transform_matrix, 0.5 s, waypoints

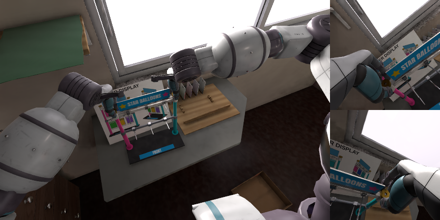R 652 153 339, 0 0 -100, 99 -13 0, 17, tips 17 36 152, 35 72 154, 8 75 154. L 617 432 340, 0 0 -100, -100 -2 0, 17, tips 25 -35 153, 35 -74 155, 8 -71 154. Base. Camera 132 279 865, 63 -9 -77, -21 -98 -5
right matrix: 0.129 0.992 -0.003 0.652 0.992 -0.129 -0.003 0.153 -0.004 -0.003 -1.000 0.339; gripper: 0.017; thumb: 0.017 0.036 0.152; index: 0.035 0.072 0.154; middle: 0.008 0.075 0.154
left matrix: 0.017 -1.000 -0.003 0.617 -1.000 -0.017 -0.001 0.432 0.001 0.003 -1.000 0.340; gripper: 0.017; thumb: 0.025 -0.035 0.153; index: 0.035 -0.074 0.155; middle: 0.008 -0.071 0.154
base: 0.000 0.000 0.000

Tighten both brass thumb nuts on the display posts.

right matrix: 0.137 0.991 -0.004 0.652 0.991 -0.137 -0.004 0.151 -0.004 -0.003 -1.000 0.339; gripper: 0.021; thumb: 0.018 0.034 0.153; index: 0.035 0.074 0.155; middle: 0.009 0.077 0.154
left matrix: 0.010 -1.000 -0.003 0.617 -1.000 -0.010 -0.001 0.430 0.001 0.003 -1.000 0.340; gripper: 0.020; thumb: 0.025 -0.033 0.153; index: 0.035 -0.077 0.155; middle: 0.008 -0.073 0.154
